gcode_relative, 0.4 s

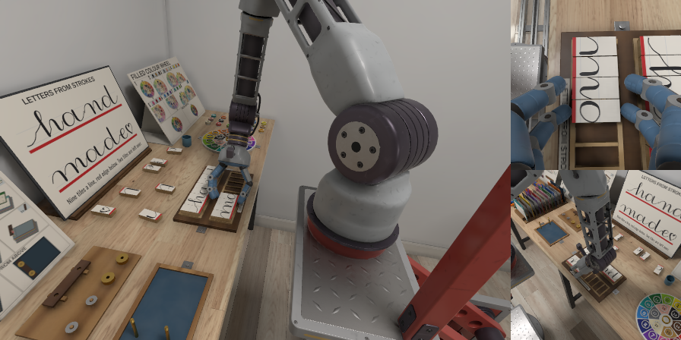R 541 -168 38, 0 55 -83, 100 2 1, 62, tips 18 -39 146, 18 39 147, -18 37 147, -18 -37 147. Base. Camera 399 419 521, 10 -84 -54, -98 -18 9

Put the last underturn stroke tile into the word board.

G91 G1 X-0.1 Y0.7 Z2.7 A0.0 B0.0 C0.0 S64.9
M100 (middle) 0.0 1.2 0.0
